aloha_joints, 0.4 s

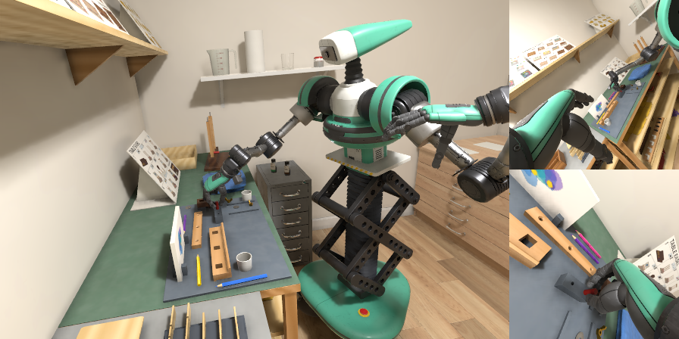R joints 54 17 -52 85 5 -99 53, 588 -133 825, -10 -27 -96, 94 -34 0, 10, tips 15 34 125, 24 58 126, 7 60 125, -10 40 66, -22 39 60. L joints -4 49 69 109 122 -107 -40, 291 432 1110, 28 -40 -87, -49 72 -49, 96, tips 15 12 123, 21 -106 124, 4 -106 125, -13 -107 122, -28 -104 102. Torso joints 230. Base. Camera 865 849 1315, -39 -86 -34, -90 44 -8
[-0.068, 0.862, 1.203, 1.906, 2.138, -1.865, -0.693, 1.00, 0.015, 0.012, 0.123, 0.021, -0.106, 0.124, 0.004, -0.106, 0.125, -0.013, -0.107, 0.122, -0.028, -0.104, 0.102, 0.949, 0.296, -0.900, 1.476, 0.084, -1.724, 0.933, 0.10, 0.015, 0.034, 0.125, 0.024, 0.058, 0.126, 0.007, 0.060, 0.125, -0.010, 0.040, 0.066, -0.022, 0.039, 0.060, 0.230, 0.000, 0.000, 0.000]

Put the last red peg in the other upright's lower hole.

[-0.068, 0.862, 1.203, 1.906, 2.138, -1.865, -0.693, 1.00, 0.015, 0.012, 0.123, 0.021, -0.106, 0.124, 0.004, -0.106, 0.125, -0.013, -0.107, 0.122, -0.028, -0.104, 0.102, 0.949, 0.296, -0.900, 1.476, 0.084, -1.724, 0.933, 0.00, 0.016, 0.045, 0.122, 0.023, 0.050, 0.124, 0.006, 0.055, 0.124, -0.010, 0.040, 0.065, -0.021, 0.039, 0.059, 0.230, 0.000, 0.000, 0.000]
